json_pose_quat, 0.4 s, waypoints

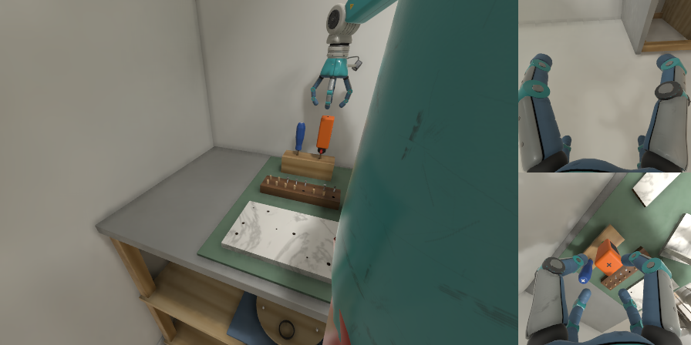R 269 -765 278, 1 -1 -100, -16 99 -1, 65, tips 0 -39 123, 39 0 123, 0 39 123, -39 0 123. L 462 172 183, 64 -77 -1, -53 -43 -74, 126, tips 0 86 115, 86 0 115, 0 -86 115, -86 0 115. Base. Head -59 30. Camera 122 -78 399, 45 -74 -50, -86 -51 0
{"right": {"position": [0.269, -0.765, 0.278], "rotation": [0.006, -0.081, 0.997, -0.004], "gripper": 0.065, "thumb": [0.000, -0.039, 0.123], "index": [0.039, 0.000, 0.123], "middle": [0.000, 0.039, 0.123], "ring": [-0.039, 0.000, 0.123]}, "left": {"position": [0.462, 0.172, 0.183], "rotation": [0.019, 0.467, -0.535, 0.704], "gripper": 0.126, "thumb": [0.000, 0.086, 0.115], "index": [0.086, 0.000, 0.115], "middle": [0.000, -0.086, 0.115], "ring": [-0.086, 0.000, 0.115]}, "base": [0.000, 0.000, 0.000], "head": [-1.031, 0.522]}

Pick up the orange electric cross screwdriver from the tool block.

{"right": {"position": [0.267, -0.763, 0.267], "rotation": [0.006, -0.079, 0.997, -0.005], "gripper": 0.066, "middle": [0.000, 0.040, 0.123]}, "left": {"ring": [-0.085, 0.000, 0.115]}, "head": [-1.029, 0.523]}
